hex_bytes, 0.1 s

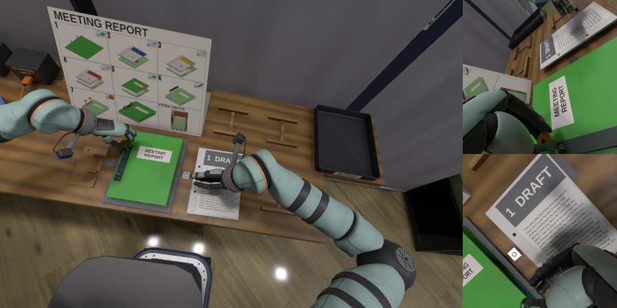R -23 569 188, -93 34 13, 34 94 -5, 15, tips 13 26 104, 18 53 105, 3 53 105. L -237 609 297, 1 100 0, -94 1 -34, 12, tips 13 -26 104, 17 -50 105, 4 -52 106. Base. Camera 679, 11 90 42, 99 -12 0

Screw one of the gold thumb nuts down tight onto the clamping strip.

800800800800800800CFB800800800800800800800800800801800814800800800FE4800800800800800800800800800800800800
